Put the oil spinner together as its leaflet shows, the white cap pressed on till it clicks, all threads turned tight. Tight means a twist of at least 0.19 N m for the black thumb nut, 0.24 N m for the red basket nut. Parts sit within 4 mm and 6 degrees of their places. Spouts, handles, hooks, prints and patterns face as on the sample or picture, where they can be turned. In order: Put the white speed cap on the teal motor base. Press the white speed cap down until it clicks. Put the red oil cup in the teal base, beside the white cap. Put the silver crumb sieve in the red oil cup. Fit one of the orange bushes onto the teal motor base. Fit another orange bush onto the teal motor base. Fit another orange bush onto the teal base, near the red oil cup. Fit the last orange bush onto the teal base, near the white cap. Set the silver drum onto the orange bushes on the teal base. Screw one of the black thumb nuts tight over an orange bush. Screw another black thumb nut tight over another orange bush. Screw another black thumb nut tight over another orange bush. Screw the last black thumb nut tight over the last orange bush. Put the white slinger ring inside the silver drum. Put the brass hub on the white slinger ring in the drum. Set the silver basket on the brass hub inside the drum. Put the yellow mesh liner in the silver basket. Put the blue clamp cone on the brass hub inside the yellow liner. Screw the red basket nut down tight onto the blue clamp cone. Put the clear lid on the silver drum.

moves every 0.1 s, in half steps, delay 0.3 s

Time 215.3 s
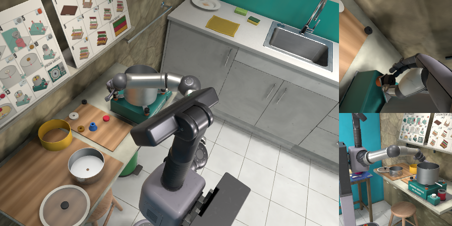C548 R467726476519597517434500575027t513519605i520558605m505559605r492534556e548667437

R492500476t499502500
R491500461
R515500481t499500500
R543500522t499498500
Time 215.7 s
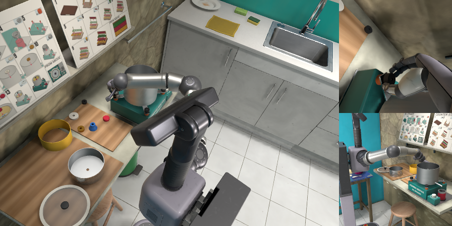C548 R468726476519597517434500575025t514521604i520558605m505559605r492534556e548667437

R538500550
R509500554m500494499
R465500516
R433498469m500499500e438492496
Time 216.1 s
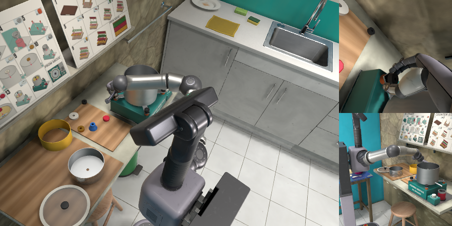C548 R469726473519597517434500575027t513522604i520559606m505564606r492534556e550666437

R451498442m500501500
R489498439
R538498481t505507500
R568498527t502502500
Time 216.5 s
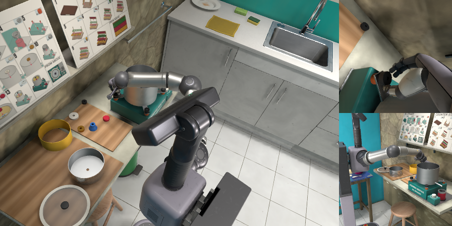C548 R468727478520597517435500576029t509517604i520558606m505558605r492534556e546666437

R549498556
R511500555t500499500m499495499
R462500513e456502499
R431498467m500499500
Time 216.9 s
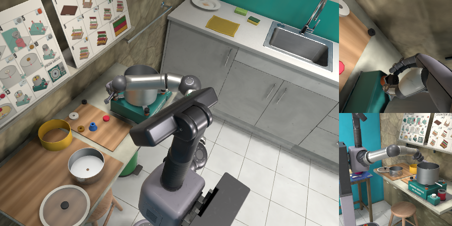C548 R467727472519597517434500575027t513520604i520558606m506562606r492534556e549666437

R451500442
R489496439t504504500
R538498481t505507500
R568498527t501503500
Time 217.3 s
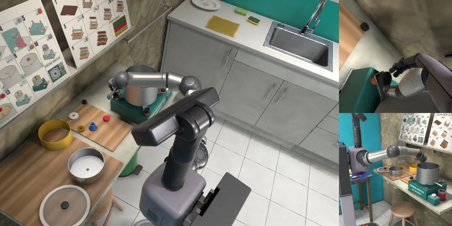C548 R468727478520597517435500576030t509516605i520558606m505559605r492534556e546667437

R549498556t500501500
R511500555
R462500513e455502501
R431498467
